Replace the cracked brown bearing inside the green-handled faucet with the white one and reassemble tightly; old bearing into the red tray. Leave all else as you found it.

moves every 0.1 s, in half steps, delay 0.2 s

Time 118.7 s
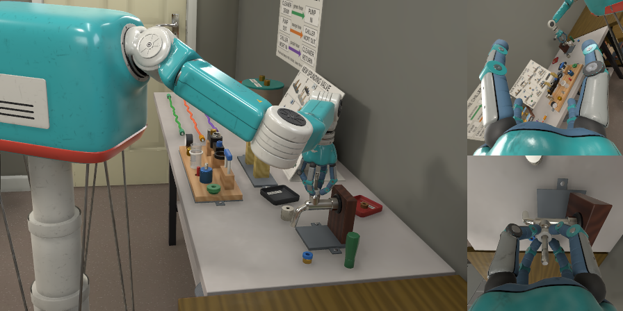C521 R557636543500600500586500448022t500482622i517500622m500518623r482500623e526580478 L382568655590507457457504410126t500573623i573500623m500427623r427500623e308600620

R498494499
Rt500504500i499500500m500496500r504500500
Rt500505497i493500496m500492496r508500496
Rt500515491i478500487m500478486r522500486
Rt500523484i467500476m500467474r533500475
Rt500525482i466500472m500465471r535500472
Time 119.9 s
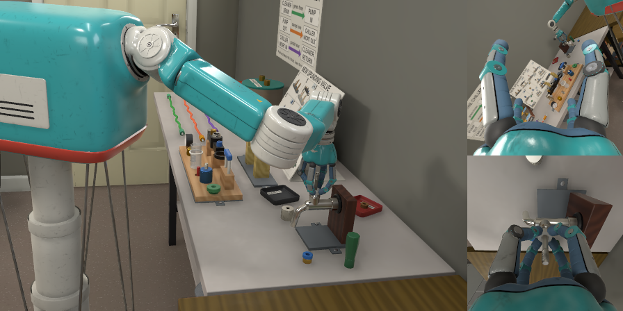C521 R557636543500600500586500448015t500486622i514500622m500515622r485500622e526580478 L382568655590507457457504410126t500573623i573500623m500427623r427500623e308600620

R501506498
R501508498
R501510498
hold
R501510498
Re495512501
hold
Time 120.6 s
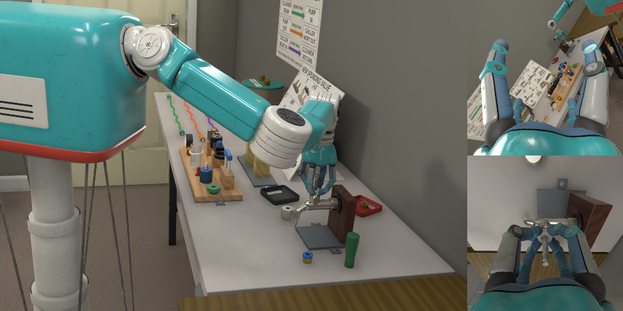C521 R557636543501600500586500448015t500486622i514500622m500515622r485500622e526580478 L381568654590507457457504410126t500573623i573500623m500427623r427500623e308600620

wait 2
R501508498t500513493i481500489m500480489r519500489
R501504498t500499500i499500500m500499500r501500500
R499502497t500499500i501500500m500501500r499500500
R498498499t500498500i502500500m500502500r498500500
R498484499500496500500t500497500i503500500m500503500r497500500
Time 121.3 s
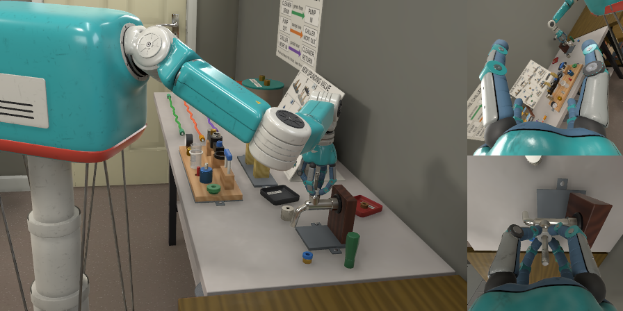C521 R557636543500600500586500448020t500484622i516500622m500517623r483500623e525581478 L382568655590507457457504410126t500573623i573500623m500427623r427500623e308600620

R501466498500492500500t500494500i506500500m500506500r494500500
R499438497500488500500i506500500m500506500
R499420497500482500500
R497422493500478496500t500498501i503500501
R495438485499480490500r499500500
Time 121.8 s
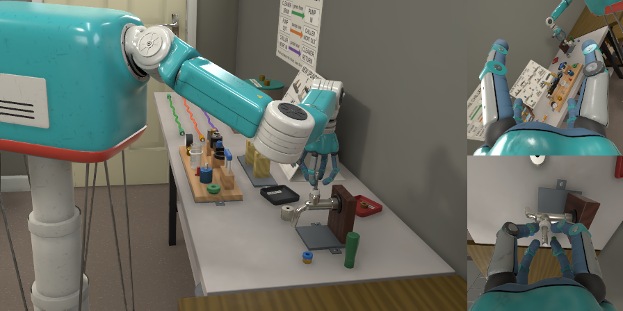C521 R557622543501600500591499459032t500478622i522500622m500523623r477500623e527575477 L382568655590507457457504410126t500573623i573500623m500427623r427500623e308600620

R490468466500482481500
R487496448500482472500
R486526438498482468500e434520432
R486546435498482468500
R486564438497482475500e416536442
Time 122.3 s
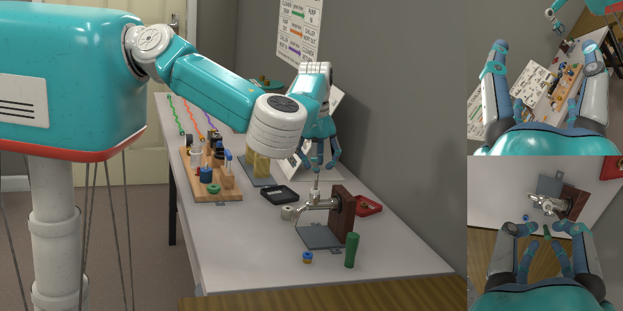C521 R555619533520598501595481474034t500477623i524500623m500524623r477500623e518573466 L382568655590507457457504410126t500573623i573500623m500427623r427500623e308600620

R488576443496482484500e419546460
R491586453494480494500e438536474
R493592461493480503500e462520486
R496590472493480515500e490512501
R498584480493482524500
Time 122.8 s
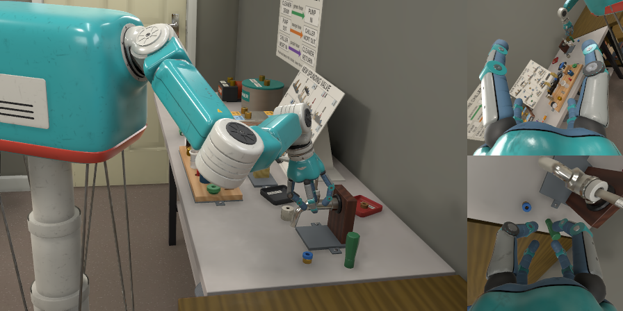C521 R552643517529596502595471494034t500477623i524500623m500524623r477500623e500582456 L382568655590507457457504410126t500573623i573500623m500427623r427500623e308600620

R500568488494486529500
R503550495497488531500
R503532499497492528500
R500520500498498522500
hold
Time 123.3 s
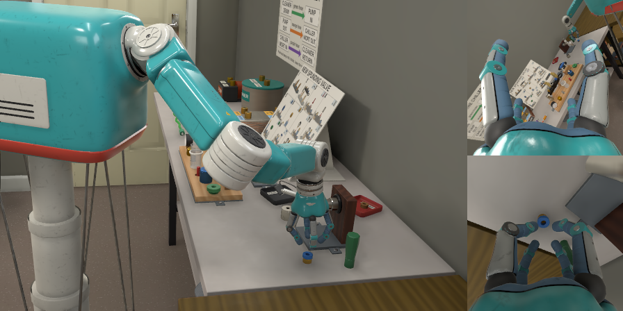C521 R551658515505600500600495506034t500477623i524500623m500524623r477500623e507583461 L382568655590507457457504410126t500573623i573500623m500427623r427500623e308600620

hold
R500496500500500500500
hold
hold
hold
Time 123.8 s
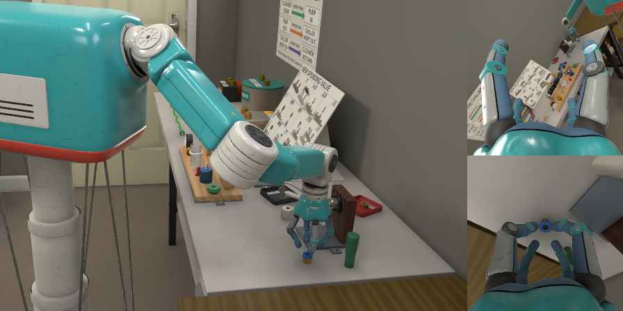C521 R551659515500600500600500506034t500477623i524500623m500524623r477500623e508583462 L382568655590507457457504410126t500573623i573500623m500427623r427500623e308600620

hold
R500512500
R500524500
R500526500
R500522500
R500518500
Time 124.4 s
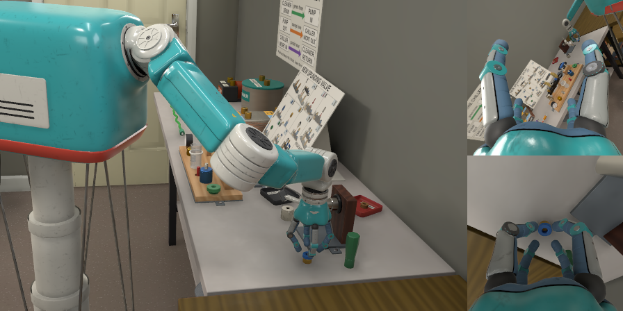C521 R551663515500600500600500506034t500477623i524500623m500524623r477500623e508586463 L382568655590507457457504410126t500573623i573500623m500427623r427500623e308600620

R500514500
hold
hold
R500498500
hold
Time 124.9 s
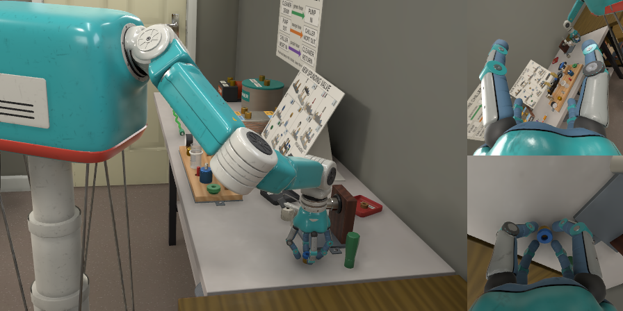C521 R551667516500600500600500506034t500477623i524500623m500524623r477500623e508587464 L382568655590507457457504410126t500573623i573500623m500427623r427500623e308600620

Rt500505500i496500500m500496500r504500500
Ri495500500m500495500
Rt500506500i495500500r504500500
Rt500506500i495500500m500495500r505500500
Rt500506500i495500500m500495500
Rt500504500i495500500m500495500r505500500
Rt500502499i498500499m500498499r501500500
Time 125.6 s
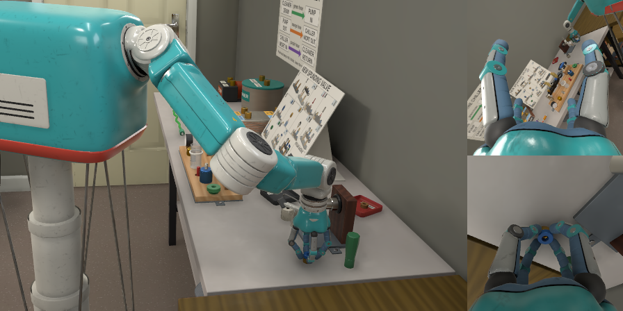C521 R551667516500600500600500506021t500484624i518500624m500519624r482500623e508587464 L382568655590507457457504410126t500573623i573500623m500427623r427500623e308600620

Rt500506497i492500496m500491496r507500497
Rt500511494i486500493m500485492r513500493
Rt500513493i483500491m500482491r517500491
hold
Rr515500492
hold
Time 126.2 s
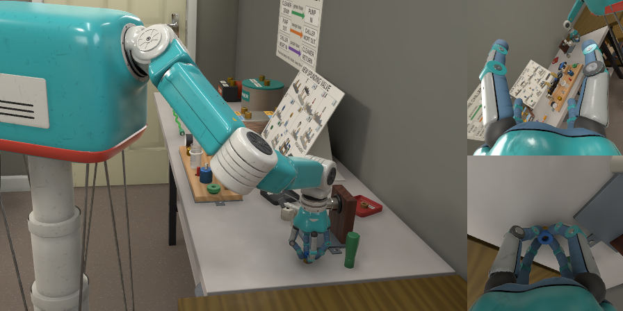C521 R551667516500600500600500506018t500486623i516500623m500517623r484500623e508587464 L382568655590507457457504410126t500573623i573500623m500427623r427500623e308600620

hold
R500486500e497500498
R498470499499500497500e495494492
R498448499500500488500
R499428502502500478500
R499414506501500471500
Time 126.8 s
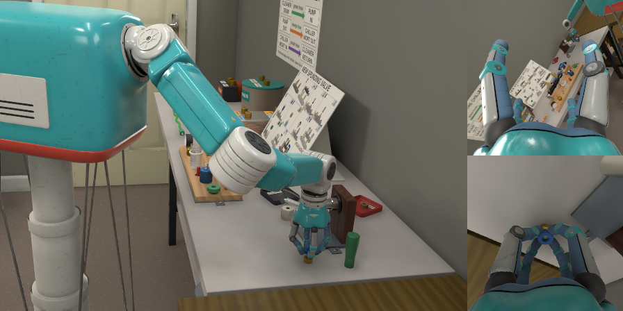C521 R552659516507600500600493506018t500486623i516500623m500517623r484500623e507585462 L382568655590507457457504410126t500573623i573500623m500427623r427500623e308600620

R497406512502500466500e478470470
R499404521504500470500e485478482
R504402528503500476500e496494495
R507404539e518508516
R511410551500500500500e548500533
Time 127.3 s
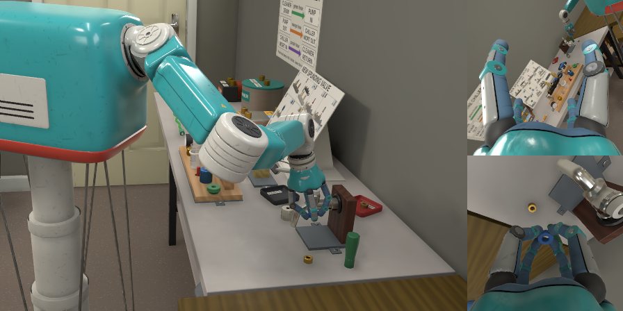C521 R553633522532595502595468505018t500486623i516500623m500517623r484500623e503578456 L382568654590507457457504410126t500573623i573500623m500427623r427500623e308600620

R514424565499500513500e577486554
R517440573497500524500e592468568
R517466569497500531500e582468569
R513490555498500534500e562478563
R509504536499500529500
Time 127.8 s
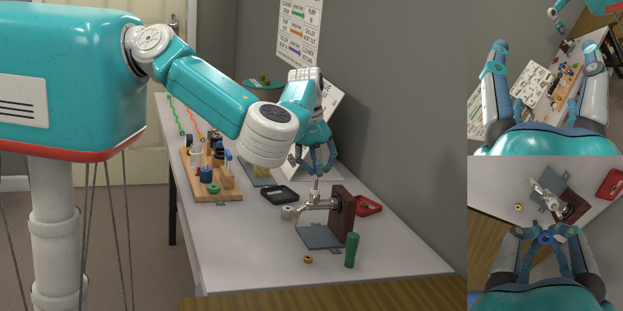C521 R556618538517598501598483506018t500486623i516500623m500517623r484500623e522573470 L382568655590507457457504410126t500573623i573500623m500427623r427500623e308600620

R504510516498500522500
R500508504500500512500
R500500500
hold
hold
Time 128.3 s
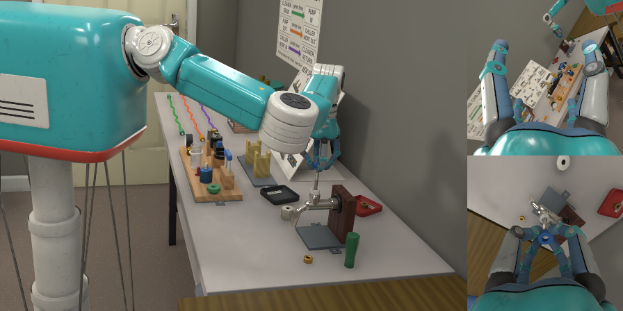C521 R557620543500600500600500505018t500486623i516500623m500517623r484500623e528572477 L382568655590507457457504410126t500573623i573500623m500427623r427500623e308600620

hold
R498506499
R497512498
R498518499
R498522499
R500528500
R501534498
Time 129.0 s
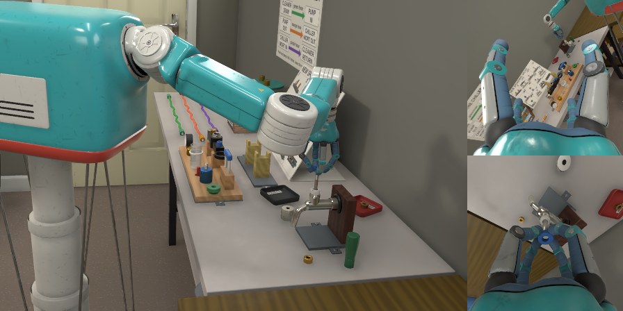C521 R556624543501600500600499505018t500486623i516500623m500517623r484500623e527574477 L382568655590507457457504410126t500573623i573500623m500427623r427500623e308600620

R501536498
R501534498
R500528500
R500518500
R499508497
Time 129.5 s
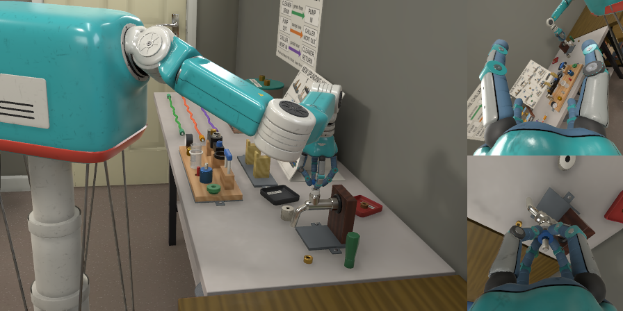C521 R557634543501600500600499506018t500486623i516500623m500517623r484500623e526577478 L382568655590507457457504410126t500573623i573500623m500427623r427500623e308600620

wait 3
Rt500506497i492500496m500491496r508500496
Rt500501500i499500500m500499500r501500500
Rt500499500i501500500m500501500r499500500
R500496500t500497500i503500500m500503500r497500500
R500484500499498502500t500496500i504500500m500504500r496500500
R500466500500494500500t500491500i508500500m500508500r492500500
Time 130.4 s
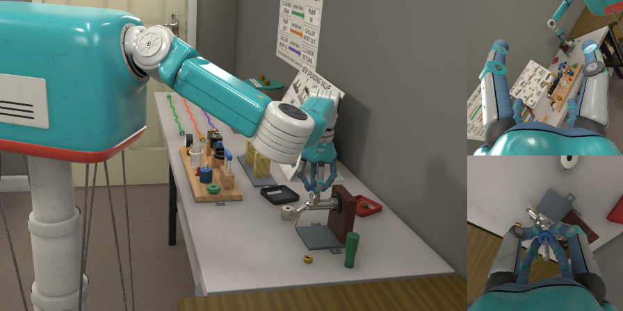C521 R557635543501600500600499506021t500484624i517500623m500519623r482500623e526577478 L382568655590507457457504410126t500573623i573500623m500427623r427500623e308600620

R499442497500488500500t500489500i510500500m500509500r490500500e505480496
R498424499500484500500e507476497
R496428507501484494500
R491442518505484489500r498500500
R481470535507484481500
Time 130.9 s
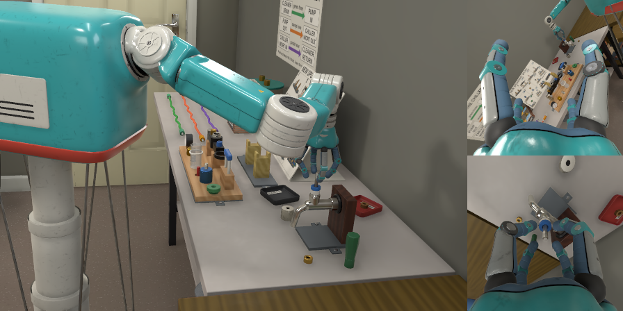C521 R556620544502600501599498517043t500472624i528500623m500528623r472500623e528572477 L382568655590507457457504410126t500573623i573500623m500427623r427500623e308600620

R474496550509484473500
R472522562509486470500
R471542564508486472500
R473562561505484477500e513524536
R474574554502484485500e510536541
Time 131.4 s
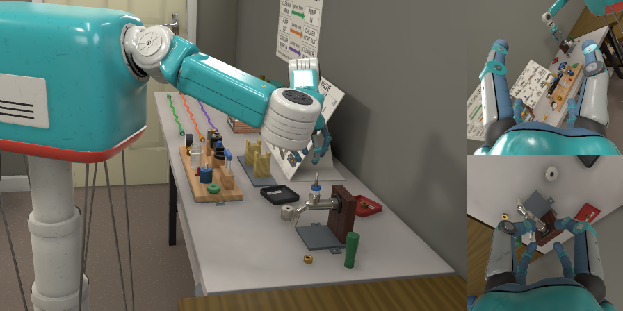C521 R551621558525597509592474530044t500471624i529500623m500529623r471500623e531572481 L382568655590507457457504410126t500573623i573500623m500427623r427500623e308600620

R479582546499484495500e507542542
R483588536495484501500e503546542
R489588526490484513500e499544539
R494582517487484522500e499538539
R499568509487488529500
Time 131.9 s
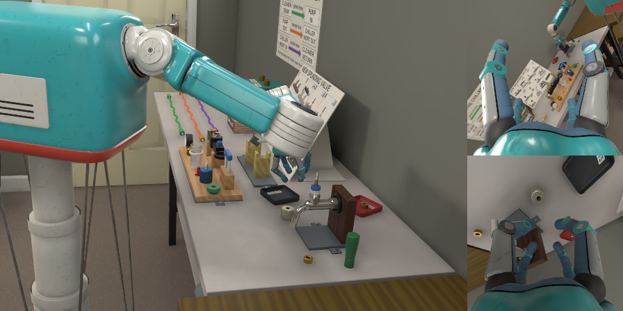C521 R545644569526596510585473544044t500471624i529500623m500529623r471500623e532583493 L382568655590507457457504410126t500573623i573500623m500427623r427500623e308600620

R500550504489490530500
R499532502492494525500
R500518500493498519500
R501506498495500511500
hold
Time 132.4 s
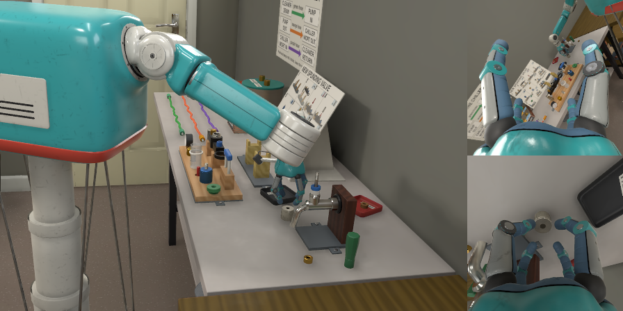C521 R545658571501600501585498552044t500471624i529500623m500529623r471500623e533588501 L382568655590507457457504410126t500573623i573500623m500427623r427500623e308600620

hold
hold
R498498499
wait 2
R499512497
R499526497
R501530498
